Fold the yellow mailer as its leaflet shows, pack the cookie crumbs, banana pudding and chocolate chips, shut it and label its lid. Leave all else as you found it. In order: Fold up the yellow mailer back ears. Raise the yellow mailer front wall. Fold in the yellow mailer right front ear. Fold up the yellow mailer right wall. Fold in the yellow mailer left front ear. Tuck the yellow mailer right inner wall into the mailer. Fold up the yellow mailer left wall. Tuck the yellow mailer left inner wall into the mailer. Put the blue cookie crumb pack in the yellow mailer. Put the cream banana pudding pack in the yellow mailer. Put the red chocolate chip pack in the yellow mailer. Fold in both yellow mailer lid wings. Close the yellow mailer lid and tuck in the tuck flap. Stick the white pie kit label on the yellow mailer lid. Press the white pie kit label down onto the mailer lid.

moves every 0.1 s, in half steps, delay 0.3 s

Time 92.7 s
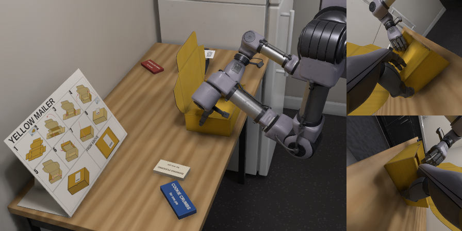C535 R534733624448584511474497403003t514546623i522565623m505564627r488564621l468564609e622699590 L512722569475593527461516409062t515491624i524413625m505415625r486415622l464415609e582702503

L507530490485498487500t500496500m500505500r500505500l501504500
L501530488482498484500t500496500i500499500m500501500r500505500l501504500
L498528486477498484500t500496500m500499500r500505500l501504500
L498526486477498484500t500496500r501506500l501504500
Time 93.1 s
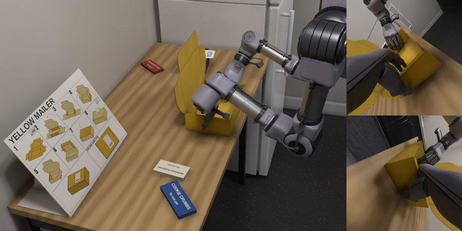C535 R534733624448584511474497403003t514546623i522565623m505564627r488564621l468564609e622699590 L514728568482597518464511407053t515486624i524414625m505420625r486421622l465421609e582702505

L501518488486498489500t500496500r500501500l501504500
L503508492494500496500t500496500l501504500
L502502495t500496500l501505500
Lt500496500l501505500
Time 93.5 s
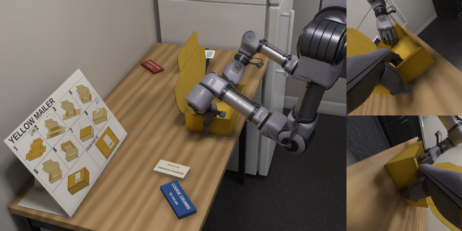C535 R534733624448584511474497403003t514546623i522565623m505564627r488564621l468564609e622699590 L514733566493600505466502406049t515480624i524414625m505419625r487425622l466427609e577701508

Lt500496500l501505500
Lt500496500l500499500
Lt500496500l500499500
Lt500496500
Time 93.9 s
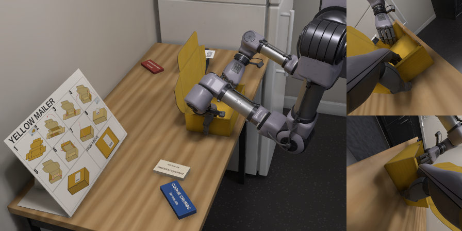C535 R534733624448584511474497403003t514546623i522565623m505564627r488564621l468564609e622699590 L514733566493600505466502406045t515476624i524414625m505419625r487424622l467431610e577701508

Lt500497500
Lt500496500
hold
Lt500497500
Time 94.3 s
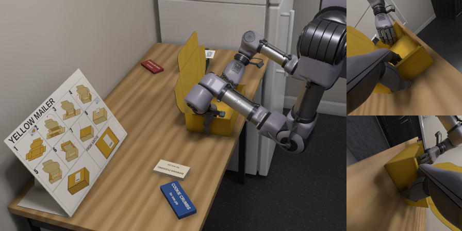C535 R534733624448584511474497403003t514546623i522565623m505564627r488564621l468564609e622699590 L514733566492600505466502406040t515471624i524414625m505419625r487424622l467429610e577701508

Lt501495498i500504500m500502499r500499500l498493500
Lt502479492i499513500m500507499
Lt504466484i498521498m500511498r500501499
Lt505464481i498520497m500511498r500505499l499500500
L503500501505500498500t505464481i499518496m500512497r500506499
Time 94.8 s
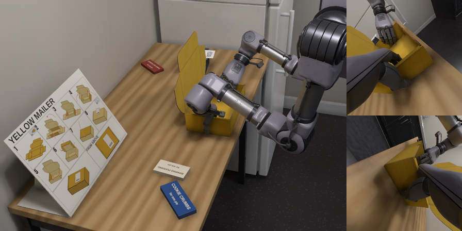C535 R534733624448584511474497403003t514546623i522565623m505563626r488564621l468564609e622699590 L514734565492600504466501406029t515466623i523421625m505422625r487423622l466423610e577701508

L503500501509500496500r500505499
L503500501512500497500m500511497r500505499l500501500
L503498503514500496500r500504500l500501500
L504498505513500494500t506470483r500502500l500501500
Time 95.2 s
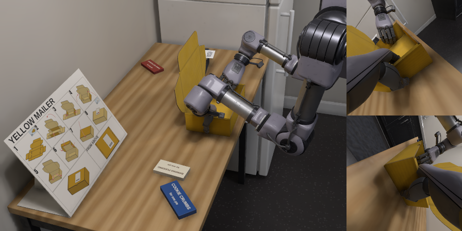C535 R534733624448584511474497403003t514546623i522565623m505563626r488564621l468564609e622699590 L514734564494600507466504406019t514461622i523427625m505427624r487427621l466424610e576702505

L505496506513500494500m500505499r500498501l500502500
R501516493 L505496506515500495500t506472485r500496501
L507496506515500495500
Lm500504498r500499500l500501500
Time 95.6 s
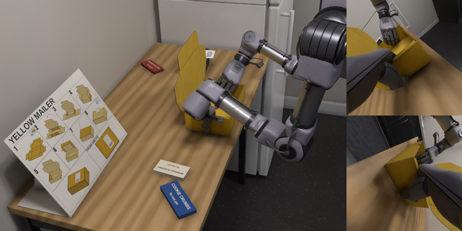C535 R534733624448584511474497403003t514546623i522565623m505563626r488564621l468564609e622699591 L513734563496599514466512407010t514457620i522432624m505431623r487430621l466425610e574703499

Lt506474486r500503499l500502500
Li500508498m500504498l500502500
L507498510t507474485l500502500
Lr500499500l499501500
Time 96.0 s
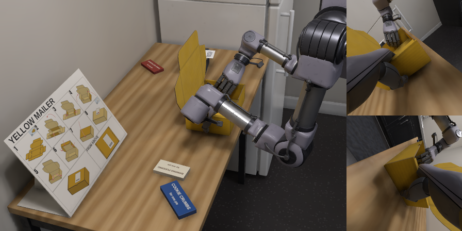C535 R534733624448584511475497403003t514546623i522565623m505563626r488564621l468564609e622699591 L513733563498598519467517407009t514456621i522433624m505432623r487427621l466426610e573703495

L507498510498500501500r500498501l499500500
L508498512493500503500l499500500
L508496512489500505500t506474486l499500500
L508496512486500504500i500507498
L508496512486500504500t507470484i499512496m500508498r500506499l500502500
